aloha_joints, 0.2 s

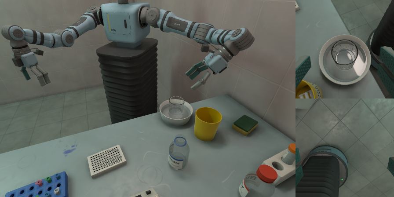R joints 70 0 45 0 -115 0, 553 -212 166, 0 0 -100, 0 -100 0, 120. L joints 22 76 57 109 -106 88, 331 502 201, 23 -63 -75, -94 -35 0, 98. Torso joints 307. Camera 950 590 533, -74 -36 -57, -42 91 -3
[0.379, 1.325, 0.992, 1.905, -1.855, 1.535, 0.82, 1.219, 0.000, 0.790, 0.000, -2.009, 0.000, 1.00, 0.307]

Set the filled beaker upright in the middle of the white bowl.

[0.439, 1.315, 0.965, 1.868, -1.903, 1.538, 0.82, 1.219, 0.000, 0.790, 0.000, -2.009, 0.000, 1.00, 0.307]
